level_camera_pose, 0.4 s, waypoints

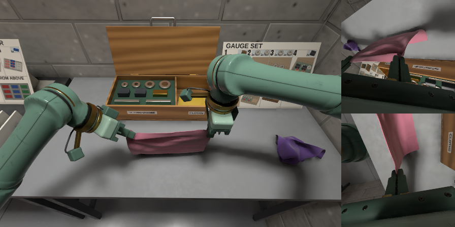R 118 407 268, -1 100 0, 3 0 100, 2. L -122 410 265, 52 83 22, -75 31 59, 2. Base. Head 0 50. Camera 603, 0 77 64, 100 0 0
R530602317499600500503500600002 L469603316552583522425531559002 B500500500 E500500

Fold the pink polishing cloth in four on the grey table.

R530608306500600500503500600000 L469609305550585515420539546000
